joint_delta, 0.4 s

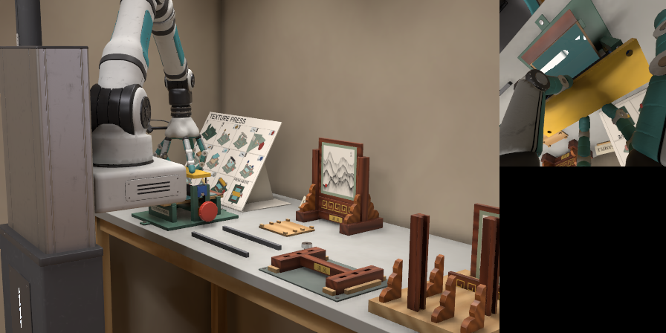R joints -48 31 101 -2 47 48, 431 405 148, 3 -1 -100, 100 2 3, 60, tips 0 -35 147, 111 -36 129, 21 32 148, -21 34 148, -111 -36 130. Torso joints 693. Base. Camera -514 -1349 494, 55 82 -17, 83 -56 0

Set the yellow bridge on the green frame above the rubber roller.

R500505501500494501485t500524489i501500500m494485495r506484495l499500499 B500500500
